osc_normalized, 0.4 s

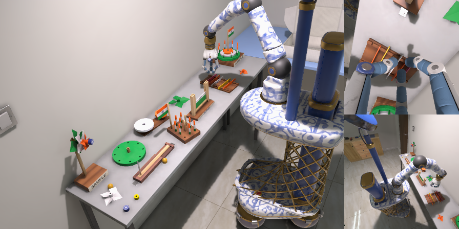R 501 -114 160, 0 0 -100, 100 -9 0, 16, tips 0 -16 146, 14 8 146, -14 8 146. Base. Camera -322 1402 1106, 49 -64 -59, -83 -54 -11

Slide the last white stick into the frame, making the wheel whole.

[0.061, -0.439, -0.351, 0.006, -0.008, -0.036, 0.77, 0.000, 0.000, 0.000, 0.000, 0.000, 0.000, 0.000, 0.000, 0.000, 0.000, 0.000, 0.000]
